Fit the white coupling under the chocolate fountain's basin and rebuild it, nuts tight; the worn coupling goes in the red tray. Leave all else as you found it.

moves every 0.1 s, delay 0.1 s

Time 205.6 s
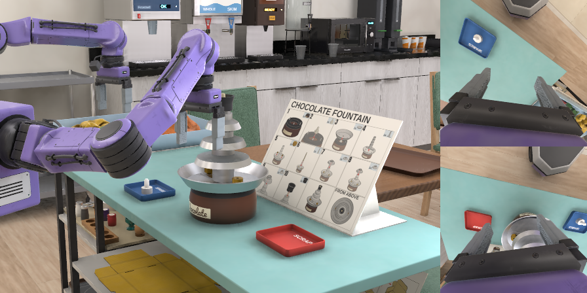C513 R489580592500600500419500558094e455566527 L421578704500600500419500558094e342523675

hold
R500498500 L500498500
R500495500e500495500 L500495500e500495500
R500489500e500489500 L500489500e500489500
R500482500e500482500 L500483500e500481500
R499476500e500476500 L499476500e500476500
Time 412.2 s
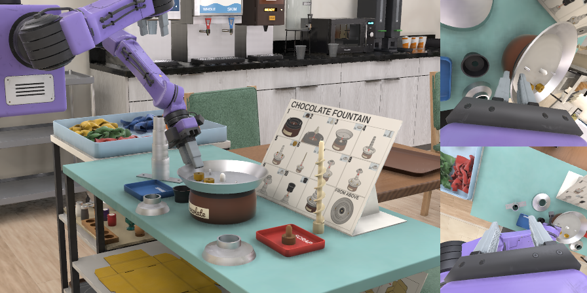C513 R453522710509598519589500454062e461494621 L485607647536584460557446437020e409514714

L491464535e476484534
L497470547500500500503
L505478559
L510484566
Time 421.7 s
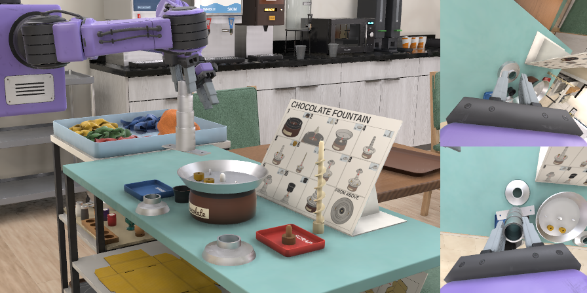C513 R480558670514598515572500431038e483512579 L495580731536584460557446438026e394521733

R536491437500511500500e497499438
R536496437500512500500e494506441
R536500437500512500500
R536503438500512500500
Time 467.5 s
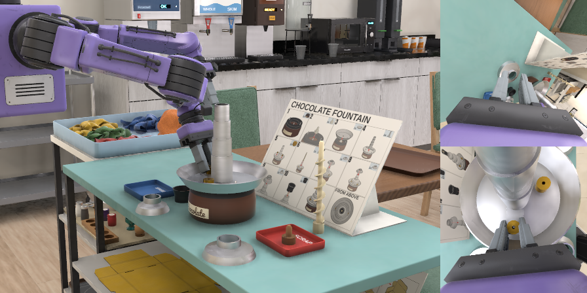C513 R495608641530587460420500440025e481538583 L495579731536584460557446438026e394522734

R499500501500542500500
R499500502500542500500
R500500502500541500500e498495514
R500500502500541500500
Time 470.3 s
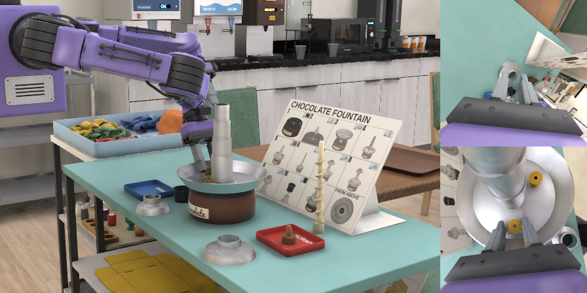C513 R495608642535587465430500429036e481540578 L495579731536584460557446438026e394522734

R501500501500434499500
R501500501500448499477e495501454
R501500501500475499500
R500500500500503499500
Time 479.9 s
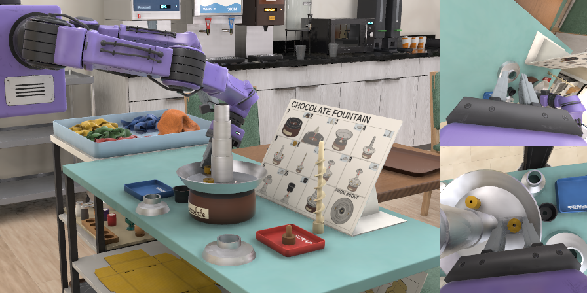C513 R494608641465587465429500570037e481535588 L495579731536584460557446438026e394522734

R501499500500429500500
R502499500500425500500e498509498
R502499500500424499500
R502499500500423499500e501514477
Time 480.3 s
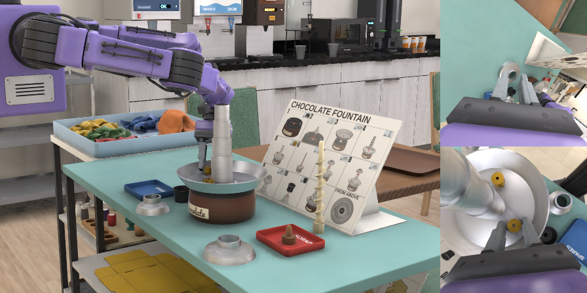C513 R494608642501587451400499497037e480537589 L495579731536584460557446438026e394522734

R502499501500423499500e500517467
R501499502499423500500
R501499502499424499500e497517450
R501500502499426499500
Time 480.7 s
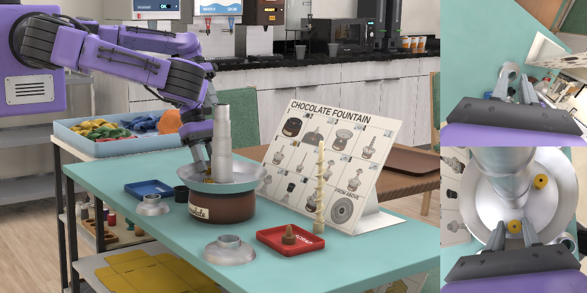C513 R495608642538587469438500422037e480542577 L495579731536584460557446438026e394522733

R501500501500434499500e495505446
R501500501500448499477
R501500501500476499500
R501500501500503499500e500502503
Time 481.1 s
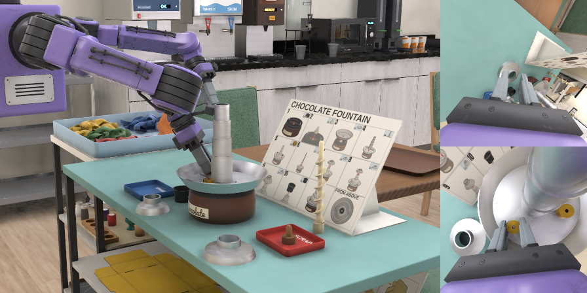C513 R495608642550587497494500400027e479543563 L495579731536584460557446438026e394522734

R500500500500524500500e501505520
R500500500500534500500
R500500500500539500500
R500500500500540500500e502500533
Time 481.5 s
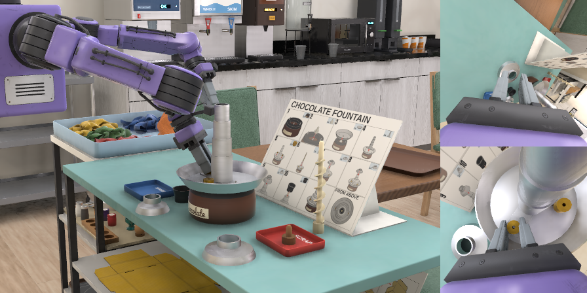C513 R495608642547586482466499406026e479543570 L495579731536584460557446438026e394522734

R499500500501542500500
R499500500501541500500
R500500501501534500500
R500500501501526500500e500496517
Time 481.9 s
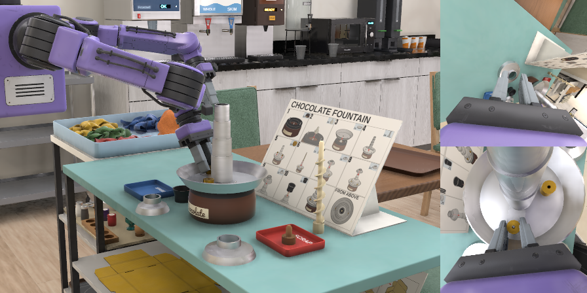C513 R495608641535587464430499429027e480542579 L495579731536584460557446438026e394522734

R501500501501519499500
R500500501500516499500
R501500501500514500500
R501500501500515500500
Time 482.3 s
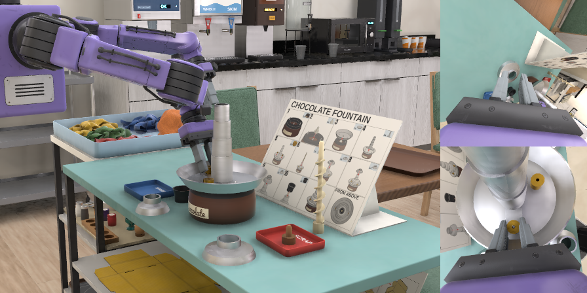C513 R495608641528586458417500444026e480541583 L495579731536584460557446438026e394522734

R500500501500522500500e499497511
R500500501500530500500
R500500501500537500500
R500500501501540499500
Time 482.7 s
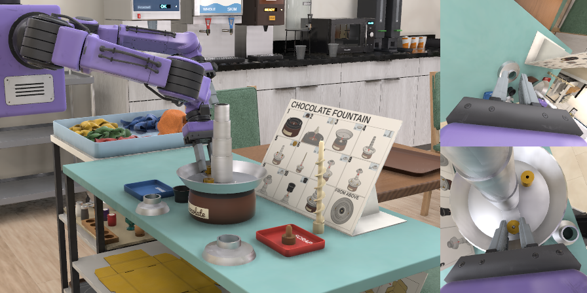C513 R494608641516586452406499467026e480539587 L495579731536584460557446438026e394522734

R501500501501535499500e500494511
R501500501500526499500
R501500500500520499500
R501500500500516499500
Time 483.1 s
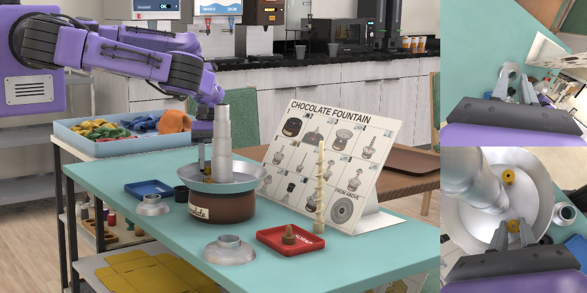C513 R494608641500587450400499499027e480537590 L495579731536584460557446438026e394522734

R501500500500515499500
R501500501500516500500
R501500501500523500500e500498504
R501500501500531500500
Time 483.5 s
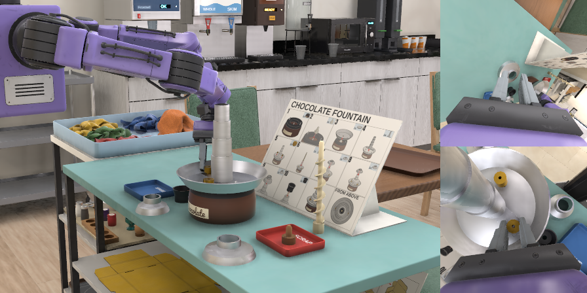C513 R494608641491587451401500517026e480536590 L495579731536584460557446438026e394522734

R500500500500537500500e501499500
R500500500500539500500
R500500501500542499500
R500500501499542499500e502498490
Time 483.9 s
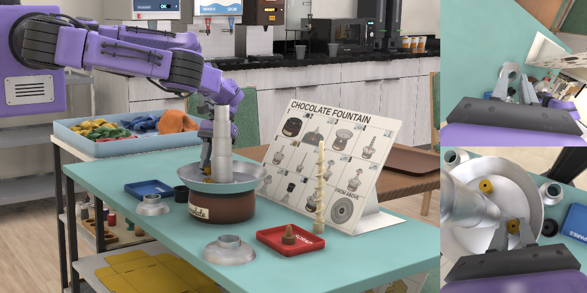C513 R493608642473587458415499553027e480535590 L495579731536584460557446438026e394522734

R501500501499534500500
R501500500500525500500
R501500500500518500500
R500500500500514500500
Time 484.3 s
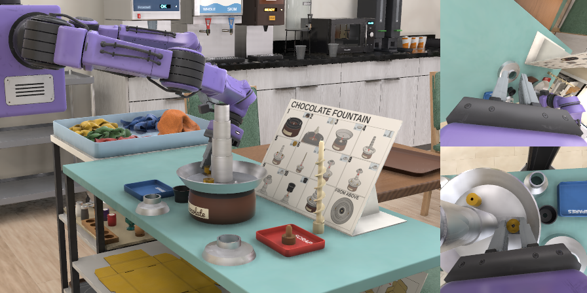C513 R493608642461587469436500577027e481535587 L495579731536584460557446438026e394522734

R500500500500513500500
R500500500500509500510
R501499500500496500500
R501499500500478500500e498502512
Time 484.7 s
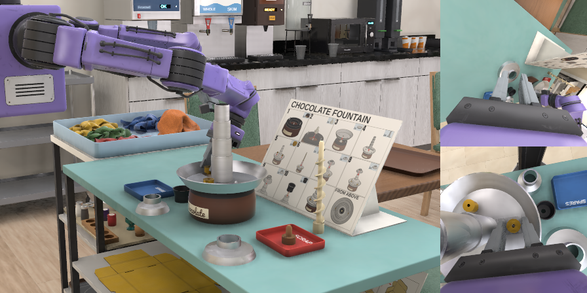C513 R494608642458587472445500583037e481535585 L495579731536584460557446438026e394522734

R501499500500458500500
R501499500500442500500e496504517
R501499500500433500500e496507510
R502499500499429500500
